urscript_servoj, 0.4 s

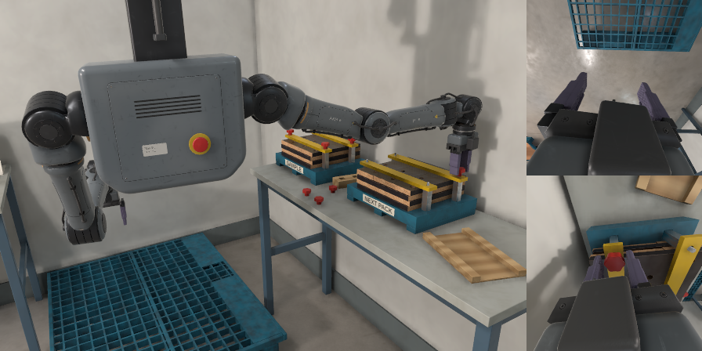R joints 11 65 75 32 12 -97 70, 93 -926 1020, 0 0 -100, -25 97 0, 43. L joints 16 -1 -5 86 3 -102 2, 525 214 848, 0 0 -100, 0 -100 0, 94. Torso joints 484. Base. Camera -973 68 1501, 90 -27 -34, -30 -95 -5
servoj([0.2004, 1.1321, 1.3163, 0.5567, 0.2158, -1.7000, 1.2134]) # right
rq_move(139) # right
servoj([0.2877, -0.0128, -0.0812, 1.4961, 0.0519, -1.7842, 0.0308]) # left
rq_move(0) # left
set_torso([0.484])
set_base([0.000, 0.000, 0.0000])

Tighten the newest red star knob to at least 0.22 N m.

servoj([0.1413, 1.1326, 1.4399, 0.5645, -0.1619, -1.7030, 0.6467]) # right
